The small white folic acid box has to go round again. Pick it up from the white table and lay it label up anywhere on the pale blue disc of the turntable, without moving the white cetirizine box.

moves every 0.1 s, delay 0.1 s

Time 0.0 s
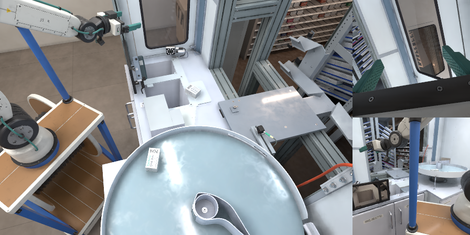C554 R453630475561527575424493565110

hold
R507503503501502503500
R518509507502506508500
R525514508504509511500
R526514506505510513500
R525514504505510514500
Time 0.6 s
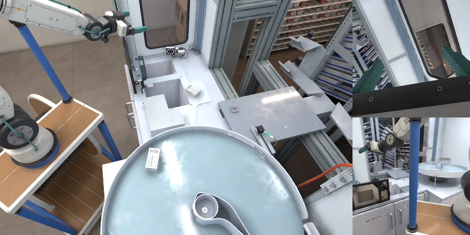C554 R462635478565533569435478572110

R524513503506510514500
R522513501506511514500
R520513500506511514500
R519512499507510513500
R518513498507510513500
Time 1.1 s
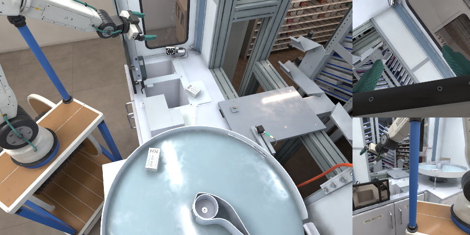C554 R474642479567543560459454579110

R517512497507510513500
R516512497507510513500
R515511496507510513500
R515512495508510513500
R515511495508510513500
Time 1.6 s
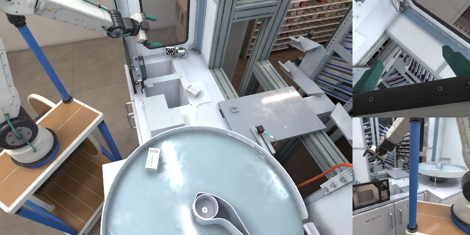C554 R483649477566552554488436576110

R514511495508510513500
R513511495509510513500
R513511494509510512500
R512511494509510512500
R512511494509510512500
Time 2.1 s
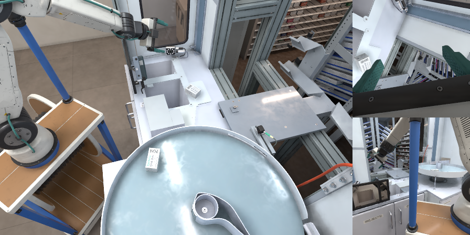C554 R491655474563559551519425564110

R512511494509509512500
R512510494510509512500
R511510493510510512500
R511511493510510512500
R511510493510510512500
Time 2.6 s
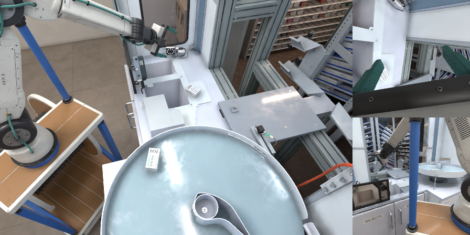C554 R497661471557564551548423543110

R510510493510509511500
R510510492510509511500
R511510492511510511500
R511510492511510511500
R510511492511510511500
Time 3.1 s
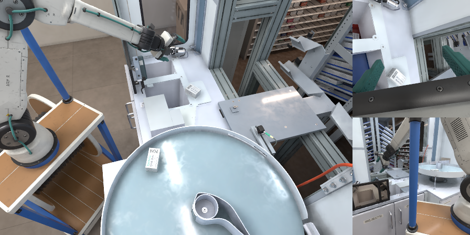C554 R503667467553566554570430517110

R509510492511510510500
R510510491511510510500
R510511491511510511500
R510511490511510511500
R510511490511510510500
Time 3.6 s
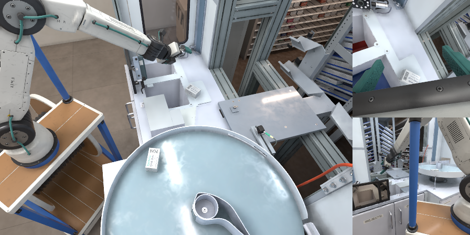C554 R509673462550565558583446489110

R510512489511510509500
R510512489511510509500
R510512489511511510500
R511513488511511510500
R510513487511511509500
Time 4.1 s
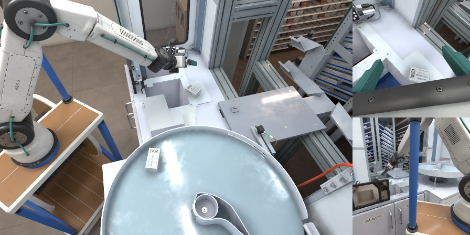C554 R514679456550562561586467462110

R510515485512511509500
R510516485511511508500
R510519482510512508500
R509521481511512509500
R508523480508510508500
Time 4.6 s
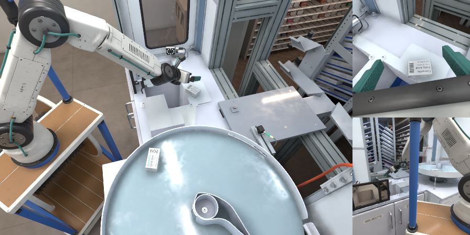C554 R520689447554557562579493439110

R505524481503507506500
R502517487501504503500
R500508494
hold
hold
